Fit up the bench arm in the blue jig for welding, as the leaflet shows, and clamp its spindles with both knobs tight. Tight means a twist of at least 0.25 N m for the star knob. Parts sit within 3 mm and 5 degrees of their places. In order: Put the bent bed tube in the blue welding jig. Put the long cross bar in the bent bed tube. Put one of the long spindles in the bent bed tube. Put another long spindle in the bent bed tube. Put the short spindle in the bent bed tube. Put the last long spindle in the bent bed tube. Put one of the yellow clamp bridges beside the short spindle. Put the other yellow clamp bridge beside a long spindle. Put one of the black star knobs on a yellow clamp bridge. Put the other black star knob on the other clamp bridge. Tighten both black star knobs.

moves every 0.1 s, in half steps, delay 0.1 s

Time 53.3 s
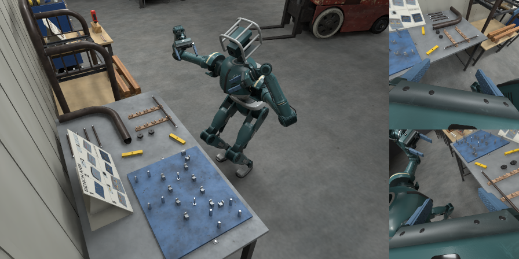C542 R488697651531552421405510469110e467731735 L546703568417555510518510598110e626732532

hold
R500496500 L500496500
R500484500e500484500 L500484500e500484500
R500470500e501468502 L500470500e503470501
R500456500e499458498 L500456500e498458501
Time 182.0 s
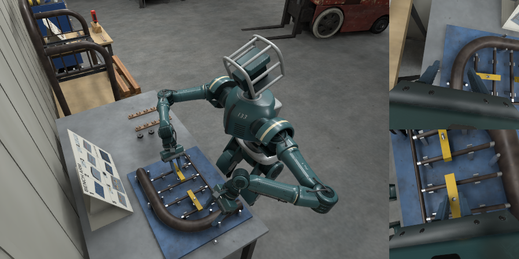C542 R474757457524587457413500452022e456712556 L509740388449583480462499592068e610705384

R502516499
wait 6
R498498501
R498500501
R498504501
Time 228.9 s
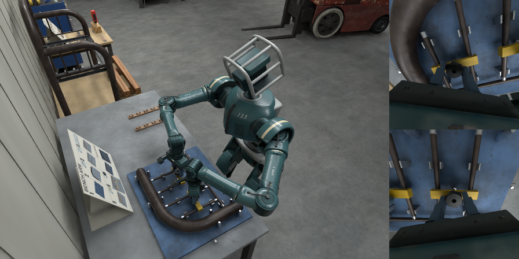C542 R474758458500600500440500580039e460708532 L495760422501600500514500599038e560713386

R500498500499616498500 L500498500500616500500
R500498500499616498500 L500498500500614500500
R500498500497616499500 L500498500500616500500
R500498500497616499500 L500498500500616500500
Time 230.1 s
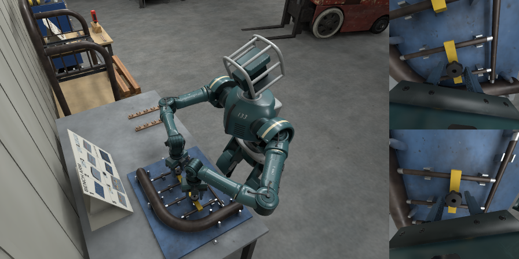C542 R474758459500600499559501580049e460709533 L495760422501600500599499515049e560711386

R500500500501384502500 L500500500500384500500
R500502500501384502500 L501500502500384500500
R500500500500386500500 L500500500500384500500
R500500500500386500500 L500500500500384500500
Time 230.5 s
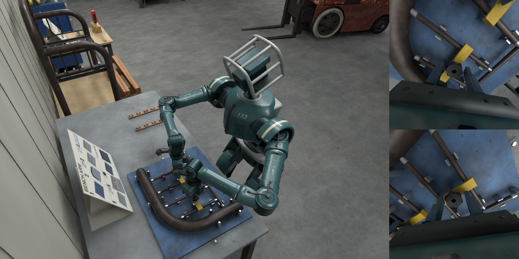C542 R474758459500600499480501598049e460708533 L495760422501600500555499584049e560712386

R500500500500384500500 L500500500500384500500
R500500500500384500500 L500500500500384500500
R500498500498384501500 L500500500500386500500
R500500500498384501500 L500500500500386500500
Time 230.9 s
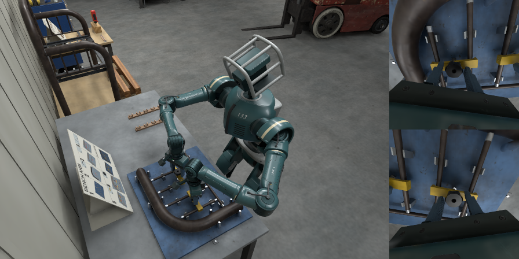C542 R474758459501600499414501551049e460707533 L495760422501600500475500597049e560713386

R500500500501384502500 L500500500500384500500e498498501
R500500500501384502500 L500500500499384498500
R500500500500384500500 L500500500499384498500
R500500500500386500500 L501500502500384500500
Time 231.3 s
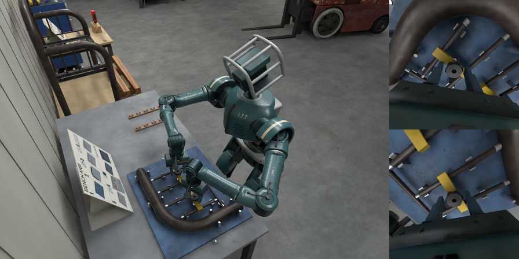C542 R474758459500600499404500470049e460706533 L495760422501600500411501546049e560714386

R500500500500386500500 L500500500500384500500
R500500500500390500460 L502500499500392500460
R500500500500426500460 L500500500500428500460
R500500500500466500460 L500500500500466500460
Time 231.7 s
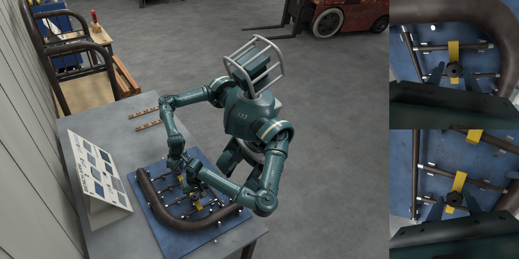C542 R474758459501600499454500411044e460705533 L495760422501600500405501470041e560716387

R500500500500490500460 L500500500500490500460
hold
hold
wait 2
R501500502500548500500 L500500500500546500500
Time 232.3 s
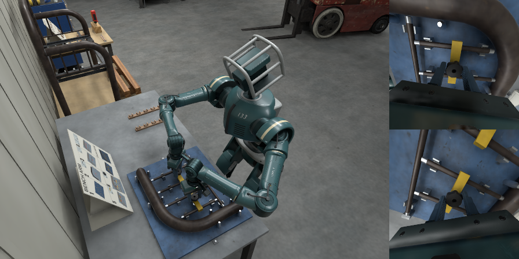C542 R474758458501600499461499408039e460705533 L495760422500600500407501462039e560716387

R501500502500594500500 L500500500500594500500
R501500502500614500500 L500500500500614500500
R500500500500616500500 L500500500500616500500
R500500500499616498500 L500500500500616500500
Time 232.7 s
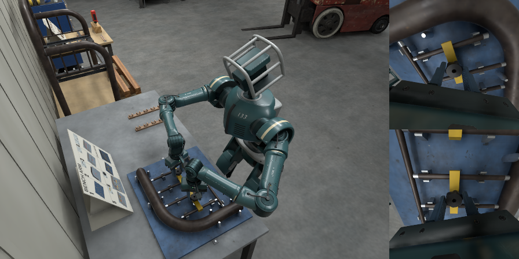C542 R474758458500600499427500432039e460706533 L495760422501600500400501504039e560715386

R500500500499616498500 L500500500500616500500
R500500500499616498500 L500500500500616500500
R500500500501616497500 L500500500500616500500e501488497
R500498500501616497500 L500500500500616500500
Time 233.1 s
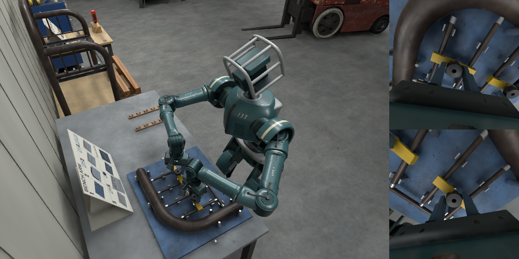C542 R474758458500600499402500519039e460707533 L495760422501600500444500583039e560714386

R500498500499616498500 L500500500500616500500
R500498500499616498500 L500500500500616500500
R500498500499616498500 L500500500500614500500
R500498500499616498500 L500500500500616500500
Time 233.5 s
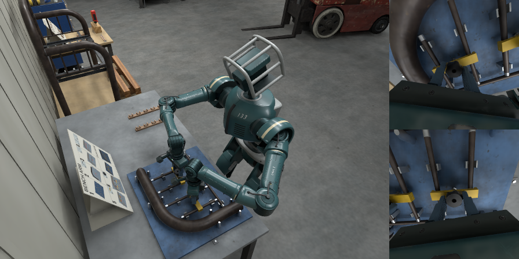C542 R474758458500600500448500585039e460708532 L495760422501600500524500597039e560713386

R500498500499616498500 L500498500500616500500
R500498500497616499500 L500498500500616500500
R500498500498616501500 L500498500500616500500
R500498500500616500500 L500498500500616500500
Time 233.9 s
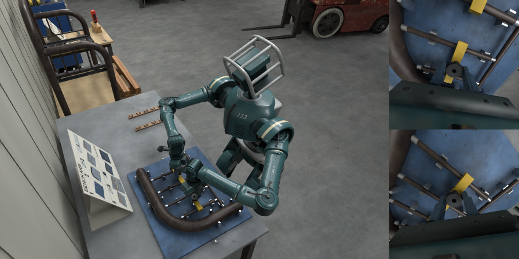C542 R474758458500600500528500596039e460709532 L495760422501600500588500548039e560712386

R501498502499610498510 L500498500500608500510
R501498502499574498500 L500498500500574500500
R501498502500526500500 L501500502500526500500e498494501
R501498502501464502500 L501500502500464500500
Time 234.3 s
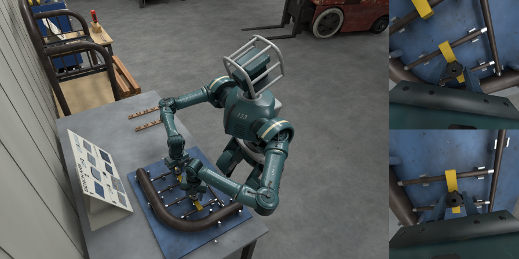C542 R474758458501600499585500553039e460710532 L495760421500600500598500478049e561711386

R501498502500414500500 L500500500500414500500
R501498502500388500500 L500500500500390500500
R500498500499382503500 L500500500500384500500
R500500500499382503500 L500500500500384500500
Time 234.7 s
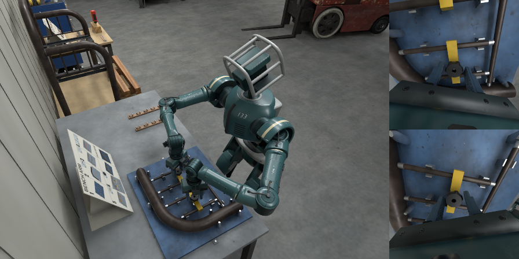C542 R474758459501600499551500586049e460709533 L495760422501600500597500526049e560711386

R500502500500384500500 L500500500500384500500e498502501
R500502500500384500500 L500500500500384500500
R500500500500384500500 L500500500500384500500
R500498500501384502500 L500500500500384500500
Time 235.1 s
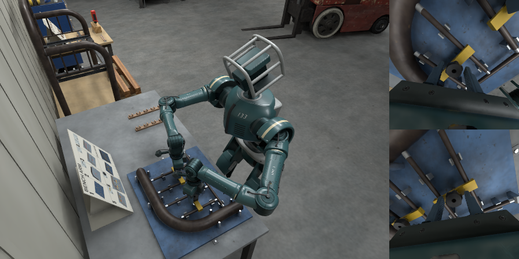C542 R474758459501600499470501595049e460708533 L495760422501600500546500589049e560712386

R500500500501384502500 L500500500500384500500
R500500500500384500500 L500500500500384500500
R500500500500384500500 L500500500500384500500e500500500
R500500500498384501500 L500500500500384500500
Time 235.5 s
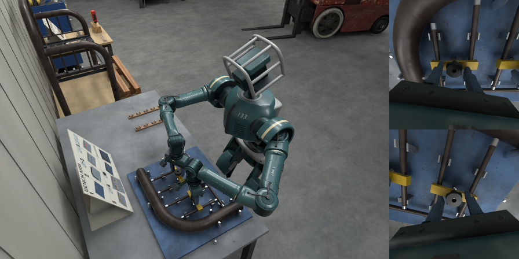C542 R474758459500600500409500542049e460707532 L495760422501600500465500594049e560714386

R500500500498384501500 L500500500500384500500
R500500500500386500500 L501500502500386500500
R500500500500386500500 L500500500500386500500
R500500500501384502500 L500500500499384498500
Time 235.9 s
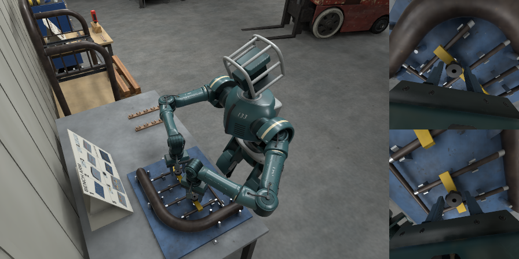C542 R474758459500600499405500470049e460706533 L495760422501600500411500546049e561715386

R500500500501390502460 L500500500499390498460
R500500500500426500460 L498500501500426500460
R500500500500474500460 L500500500500474500460
R501500502500532500461 L500500500500532500460
